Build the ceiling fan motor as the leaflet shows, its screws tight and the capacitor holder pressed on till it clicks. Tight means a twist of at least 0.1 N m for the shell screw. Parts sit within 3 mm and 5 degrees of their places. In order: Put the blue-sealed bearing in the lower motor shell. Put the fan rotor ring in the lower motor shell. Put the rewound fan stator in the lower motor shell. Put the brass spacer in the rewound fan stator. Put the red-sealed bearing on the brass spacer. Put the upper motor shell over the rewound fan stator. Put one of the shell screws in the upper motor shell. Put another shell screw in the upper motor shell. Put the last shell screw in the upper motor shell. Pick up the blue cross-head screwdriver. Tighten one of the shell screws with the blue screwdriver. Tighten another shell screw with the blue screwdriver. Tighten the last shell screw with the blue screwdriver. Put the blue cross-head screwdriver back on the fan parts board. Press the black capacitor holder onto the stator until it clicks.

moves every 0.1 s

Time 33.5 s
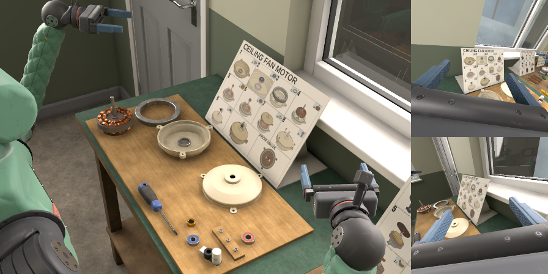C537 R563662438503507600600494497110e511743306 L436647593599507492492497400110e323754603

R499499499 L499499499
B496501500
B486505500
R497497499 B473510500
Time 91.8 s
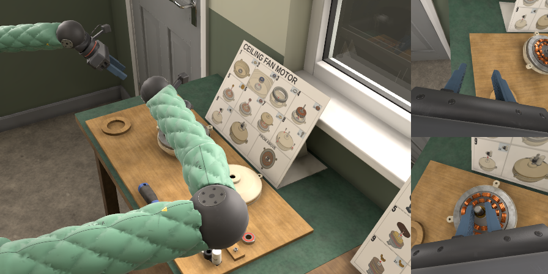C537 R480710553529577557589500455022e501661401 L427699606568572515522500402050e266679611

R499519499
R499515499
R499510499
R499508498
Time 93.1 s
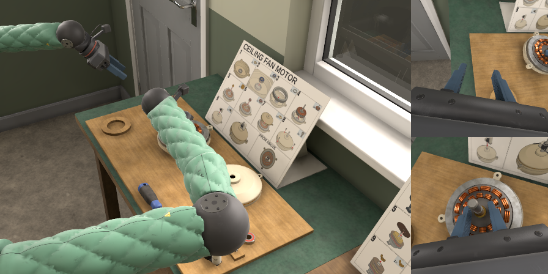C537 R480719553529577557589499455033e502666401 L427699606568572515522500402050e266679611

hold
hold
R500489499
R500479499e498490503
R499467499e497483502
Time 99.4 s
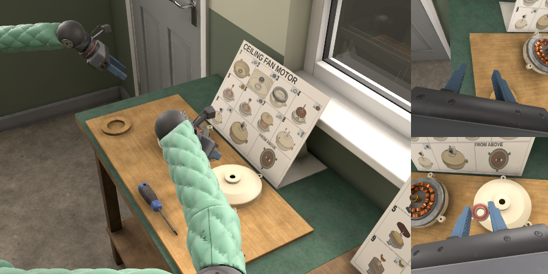C537 R501706509543575550576499435033e501661355 L427699606568572515522500402050e266679611

R479482545501493500500e505493546
R479483544501493500500e502490547
R478482545501493500500e501492548
R478482545500493500500e499492549
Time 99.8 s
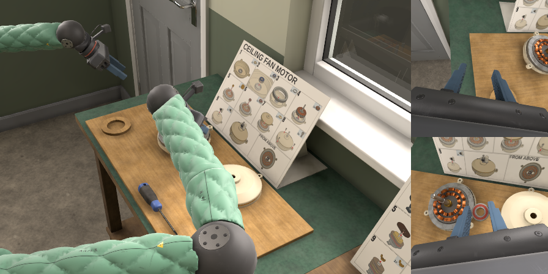C537 R492699529538575554582500443033e502656374 L427699606568572515522500402050e266679611

R479482545500493500500e498494548
R478483545501493500500e496495548
R479486543501493500500e495497546
R480490540501493500500e495500542
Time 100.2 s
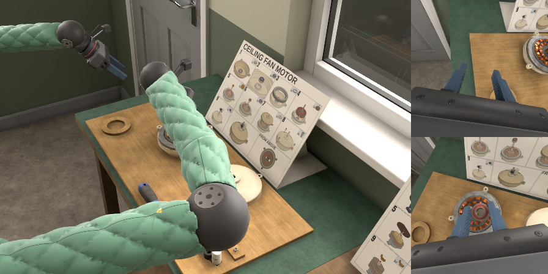C537 R483693548532575558588500452033e500652392 L427699606568572515522500402050e266679611

R487501526501495500500
R494511510
R499509501
R500502498
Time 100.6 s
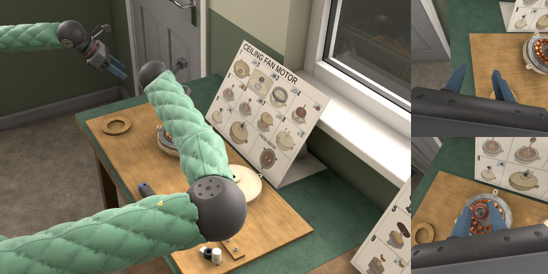C537 R481696553530575559589500455033e500654399 L428699606568572515522500402050e266679611

hold
hold
R499503499499500500500
R499507499
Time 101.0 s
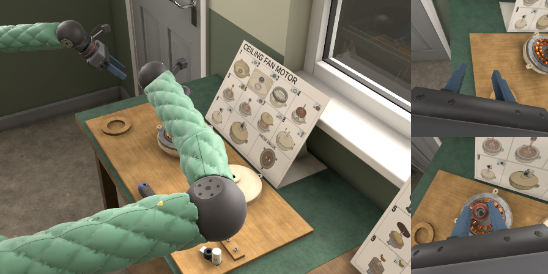C537 R480698553530575558589500455033e500654400 L427699606568572515522500402050e266679611

R499508498
R499507498
R499510498
R499514499
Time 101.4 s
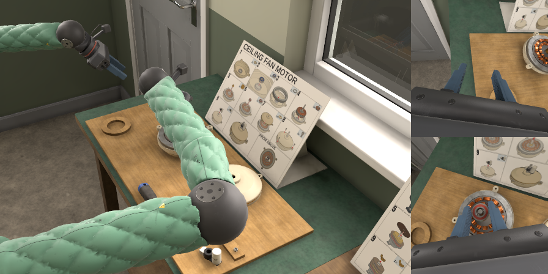C537 R480702553530575558589500455033e500657400 L427699606568572515522500402050e266679611

R500517499
R500517499e501511506
R500516498e501509504
R499514498
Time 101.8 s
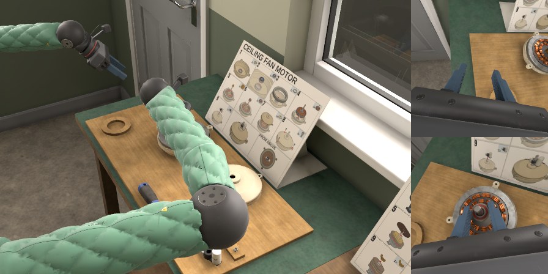C537 R480710553530575558589500455033e501660400 L427699606568572515522500402050e266679611

R499512498
R499509499
R500507499
R500506498
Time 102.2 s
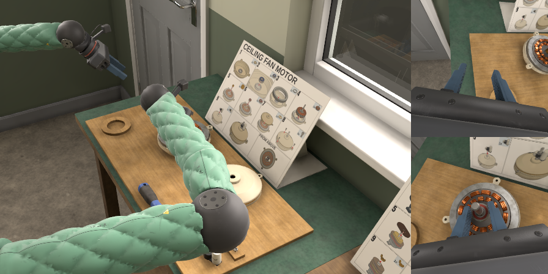C537 R480714553530575558589500455033e501663401 L427699606568572515522500402050e266679611

hold
R499500498
hold
hold
R500500499500500500511
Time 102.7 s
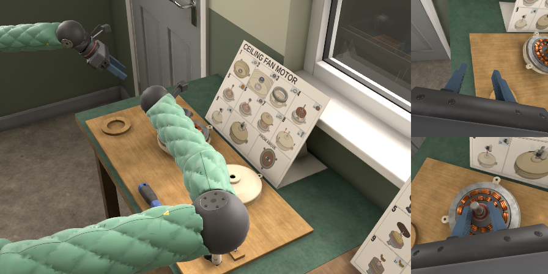C537 R480715553530575559589499455033e502664400 L427699606568572515522500402050e266679611

hold
hold
hold
hold
hold
